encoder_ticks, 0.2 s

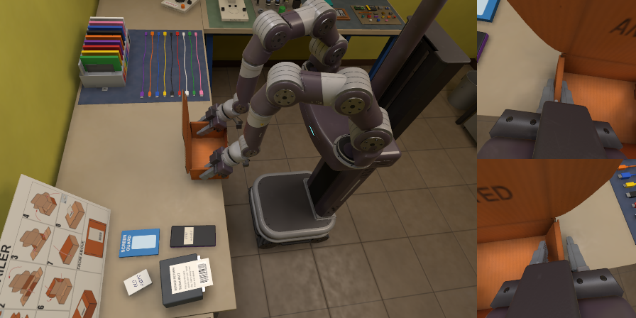R joints -19 39 43 92 33 -37 -17, 520 -109 803, 66 -12 -74, -3 -99 13, 39. L joints -15 42 40 94 16 -37 -6, 522 103 796, 66 -1 -75, -6 -100 -4, 14. Torso joints 699. Base. Camera 560 641 1709, -16 -54 -83, -99 14 10
1833,2492,2534,3089,2428,1633,1858,39,1877,2520,2499,3121,2227,1625,1983,14,699,0,0,2048

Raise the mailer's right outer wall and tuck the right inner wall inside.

1842,2491,2534,3090,2426,1634,1858,20,1873,2524,2498,3121,2245,1618,1961,0,699,0,0,2048
